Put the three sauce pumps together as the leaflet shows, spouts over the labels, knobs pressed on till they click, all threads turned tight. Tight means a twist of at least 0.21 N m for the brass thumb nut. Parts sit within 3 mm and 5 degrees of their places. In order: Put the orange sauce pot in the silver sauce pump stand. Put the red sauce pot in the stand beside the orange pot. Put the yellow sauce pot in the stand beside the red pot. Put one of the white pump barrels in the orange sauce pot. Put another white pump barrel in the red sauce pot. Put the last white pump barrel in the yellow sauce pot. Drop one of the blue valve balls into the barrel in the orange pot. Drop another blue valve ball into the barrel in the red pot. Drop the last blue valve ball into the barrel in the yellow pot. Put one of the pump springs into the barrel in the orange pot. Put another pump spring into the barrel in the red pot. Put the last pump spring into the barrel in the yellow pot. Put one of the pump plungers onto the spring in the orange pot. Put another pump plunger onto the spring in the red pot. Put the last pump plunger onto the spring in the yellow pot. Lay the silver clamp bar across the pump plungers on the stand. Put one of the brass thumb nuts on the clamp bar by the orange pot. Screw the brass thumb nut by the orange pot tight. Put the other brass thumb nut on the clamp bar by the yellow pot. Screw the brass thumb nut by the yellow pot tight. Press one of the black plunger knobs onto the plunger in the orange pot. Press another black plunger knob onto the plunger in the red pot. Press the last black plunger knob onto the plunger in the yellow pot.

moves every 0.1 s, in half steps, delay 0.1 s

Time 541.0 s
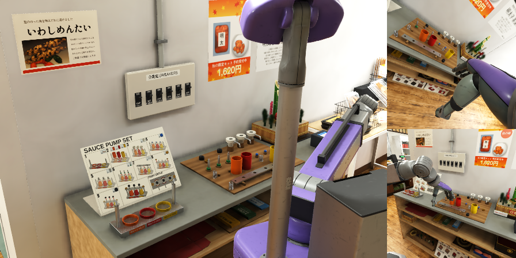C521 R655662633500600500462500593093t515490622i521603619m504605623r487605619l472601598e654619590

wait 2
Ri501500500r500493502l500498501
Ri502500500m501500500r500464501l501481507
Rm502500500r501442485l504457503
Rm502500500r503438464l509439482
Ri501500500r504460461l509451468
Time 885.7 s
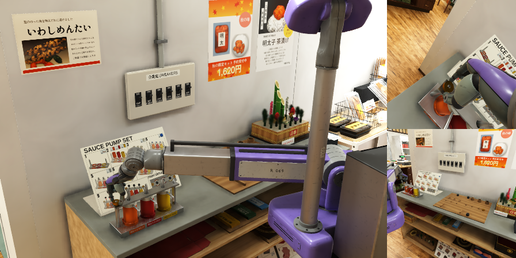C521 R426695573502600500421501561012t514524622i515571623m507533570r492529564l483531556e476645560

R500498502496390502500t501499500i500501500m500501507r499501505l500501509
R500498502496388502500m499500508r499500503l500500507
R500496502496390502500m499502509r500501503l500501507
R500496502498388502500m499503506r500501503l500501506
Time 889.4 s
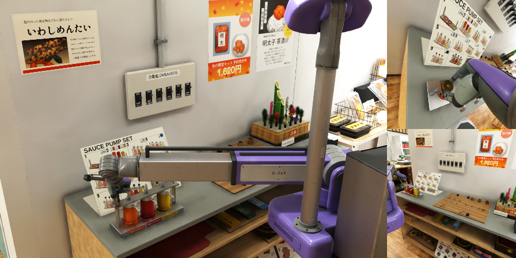C521 R427695573500600500505500600004t514529621i515566622m507532571r492528565l483531557e455645546

R500498502500496500500t503512497i502489498
R500498502500488500500t499500500i500499500r500500501
R500498502500472500500t500499500i500501500r500500501
R500498502500454500500r500500499
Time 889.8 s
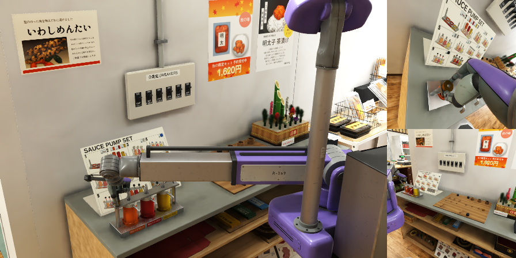C521 R427695573500600500500500600006t513528622i515567623m507532571r492528565l483531557e456645546

R500498502500428500500t500500499i500500499r500500499
R502498502500408500500t500499500i500501500
R502498502500398502500t500498500i500502500
R502496502500396502500
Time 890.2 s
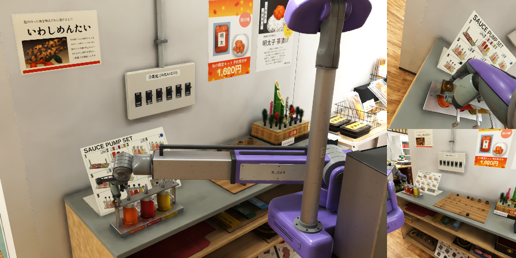C521 R427696573501600500451501587009t513526622i515568622m507532571r492528565l483531557e467645550

R502496502500396502500i500499500
R500498502498396502500t500499500i500499500m500500503r500500502l500500502
R500498502498394502500t501498500i500501500m500500506r500500503
R500498502498392502500m500502510l500500508
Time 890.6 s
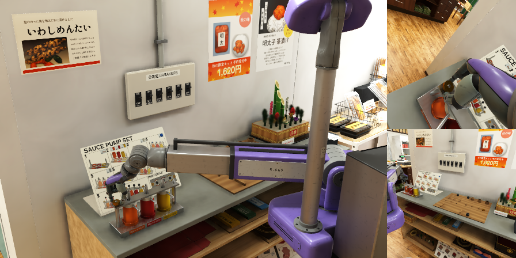C521 R426696573501600500406501534010t513524622i515569623m507532572r492528566l483531558e478645562

R500496502498394502500i500502500r499502506l500500505
R500496502496396502500r499502506l500500506
R500496502496396500500t501500500i500501500m500501503r499502506l500501507
R500498500496400500500m500501503r500502504
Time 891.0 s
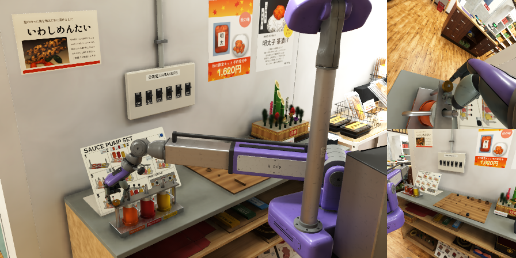C521 R426695574501600501407501464014t514523622i515571623m507533581r491530573l482531564e477645579

R500498498496432500500m500501503r500501503l500502505
R502496500m500501503r500500502l500501502
R504496500498494500500m499501503r500500501l500501502
hold
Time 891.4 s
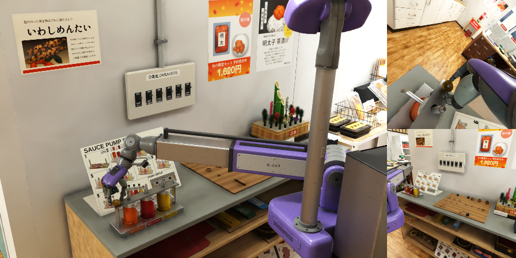C521 R426695573500600500427500432015t515523622i515572623m507534584r491531578l482532569e468645589

Rm500501502
R500498498t500503500m500502501
R502500496t500505500i500498500
hold
Rt500504500
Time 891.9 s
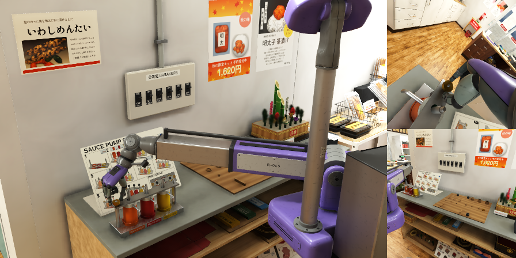C521 R426695573500600500427500432014t515524622i515572623m506536586r491531578l482532570e468645589

Rt500499500
Ri499499500
R502498500500508500500
R502498500500524500500i500498500
R502498500500536500500i500498500
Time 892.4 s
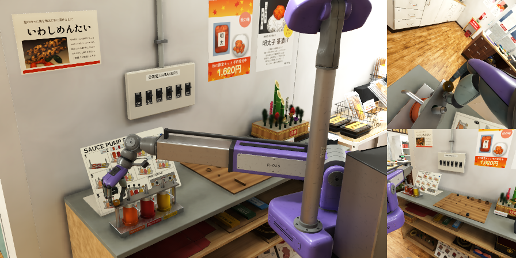C521 R426696573500600500426500433012t515525622i515569623m506537586r491531578l482532570e469645589

R502496500500542500500i500498500
R502496500502542500500i500498500
R504498500502542502500i500497500
R504498500502538502500i500497500
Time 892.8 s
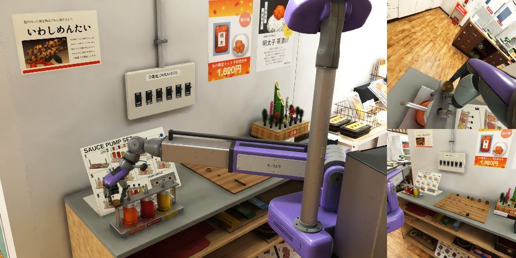C521 R426696573501600499412501452012t515525622i515568623m506537586r491531578l482532570e474645584

R504498500500528502500t501508498i501493499m500499500r500500499
R502498500500522500500t503523492i504477494m500498497r500499496l501500498
R502498500500518500500t504534485i506465487m500498496l501499496
R502498500500518500500i506466486m500498496r500499496l502499496
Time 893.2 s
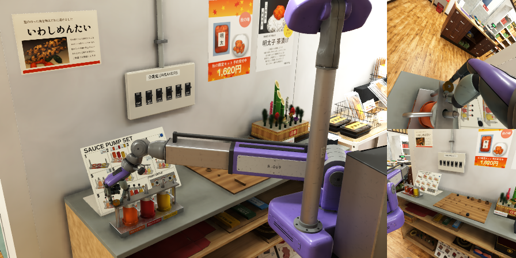C521 R426696573500600500404500473009t515527621i515566623m506536586r491531578l482532570e477646579

R502498500500518500500t505533485i506465486m500498496r500499496l502499496
R504498500502518500500m500498496r500499496l502500496
R504496500502518500500m500499496r500499496l501499496
R504498500500518500500t505533484m501499496r500499496l501499496
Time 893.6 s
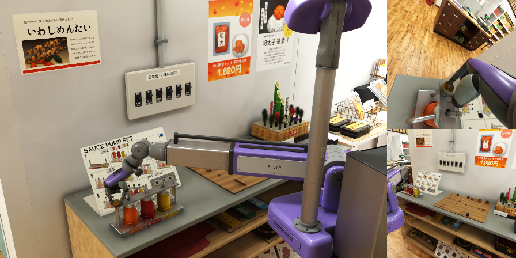C521 R426696573500600500401500487005t515529621i515565623m506533581r492530573l484531564e478646576

R502498500500520500500t506536482i508461483m501499496r500499496l500499496
R502498500500520500500m500499496r500499496
R502498500500518500500m500499496r500499496
R502498500500518500500m500499496r500500496l500501499
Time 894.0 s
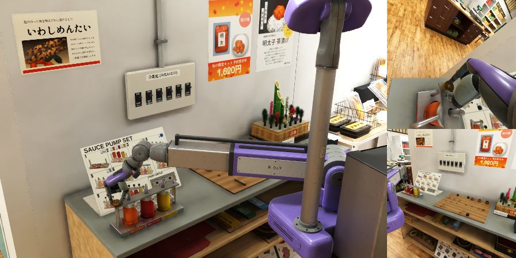C521 R426696573500600500400500500004t515529621i515565623m507532576r492529569l484530559e479645573

R502498500500518500500
R502498500502518500500m500500497r500500497l500501499
R502498500502518500500
R504498500500520500500m500501498r500500497
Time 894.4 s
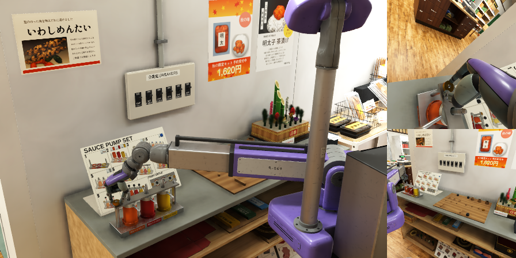C521 R426696573500600500401500513004t515529621i515565623m507532572r492529566l483531557e479645570

R504498500500520500500
R502498500500518500500
R502498500500518500500t506537481i508460482
R502498500500518500500
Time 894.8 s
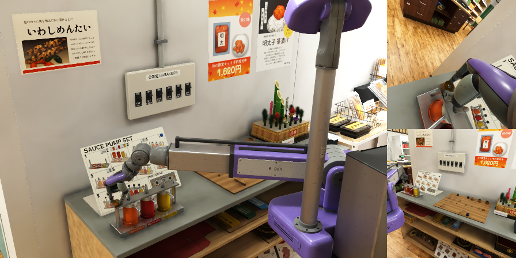C521 R426696573500600500403500525004t515529621i515565623m507533570r492529564l483531556e479645567

R502498500500518500500
R502498500500520500500
R502498500502520500500
R502498500502518500500
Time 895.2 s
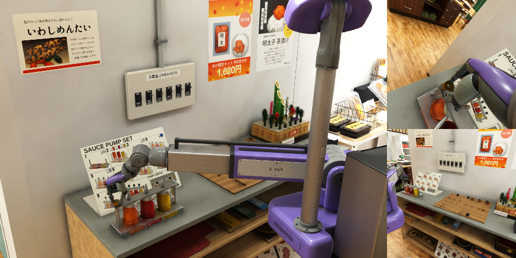C521 R426696573500600500407500537004t515529621i515565623m507533570r492529564l483531556e479645564

R502498500500518500500
R502498500500518500500
R502498500500520500500
R502498500500520500500
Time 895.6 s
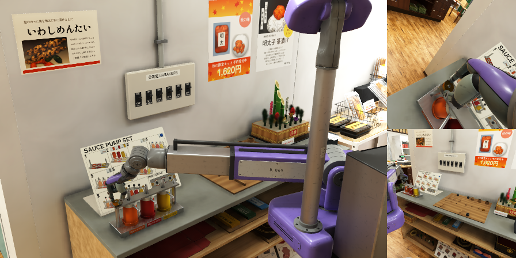C521 R426696573500600500413500549005t515529621i515565623m507533570r492529564l483531556e478645561

R504498500500518500500
R504498500500518500500
R502498500500518500500
R502498500500520500500
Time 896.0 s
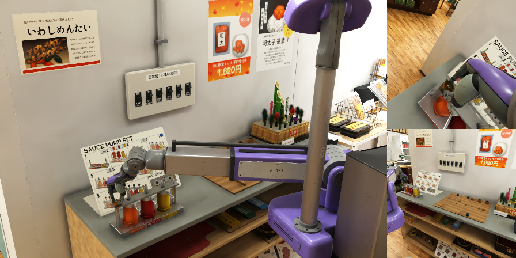C521 R427696573500600500420500560004t516529621i515565623m507533570r492529564l483531556e477645558

R502498500500518500500
R502498500500518500500
R502498500500518500500
R502498500500520500500
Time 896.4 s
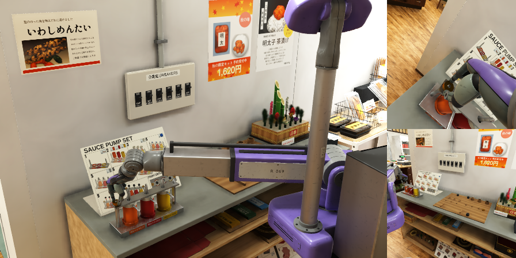C521 R427696573500600500427500568004t516529621i515565623m507533570r492529564l483531556e475645556

R502498500500518500500
R502498500502518500500
R502498500502518500500
R502498500500520500500
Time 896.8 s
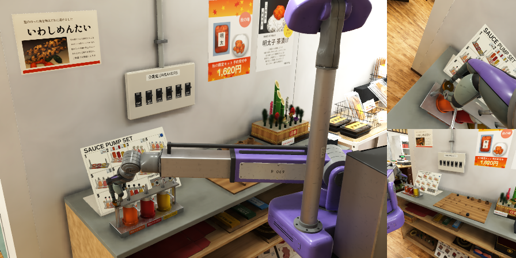C521 R427696573500600500437500578004t516529621i515565623m507533570r492529564l483531556e473646554

R502498500500520500500
R502498500500518500500
R502498500500518500500
R502498500500514500500
